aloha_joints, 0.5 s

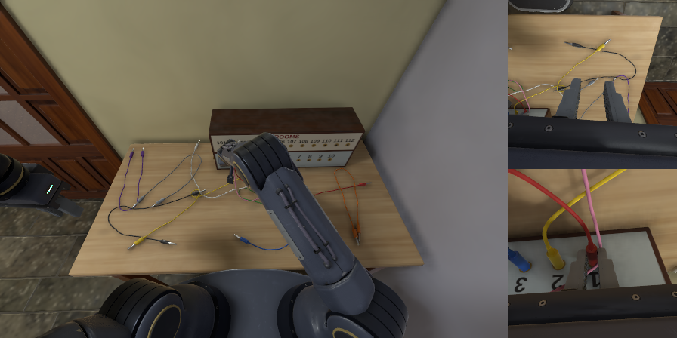R joints -44 76 -28 69 -12 24 43, 620 85 71, 48 2 -88, -3 100 0, 12. L joints -16 -28 -24 109 -30 88 -11, 238 392 382, 11 0 -99, 5 100 0, 28. Torso joints 586. Base. Head 0 52. Camera 45 2 773, 61 0 -79, 0 -100 0
[-0.271, -0.490, -0.411, 1.906, -0.524, 1.534, -0.196, 0.26, -0.765, 1.332, -0.484, 1.207, -0.213, 0.421, 0.756, 0.11, 0.586, 0.000, 0.000, 0.000, 0.001, 0.909]

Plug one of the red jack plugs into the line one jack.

[-0.272, -0.487, -0.412, 1.904, -0.523, 1.533, -0.197, 0.26, -0.750, 1.349, -0.489, 1.164, -0.216, 0.426, 0.752, 0.00, 0.586, 0.000, 0.000, 0.000, 0.001, 0.909]
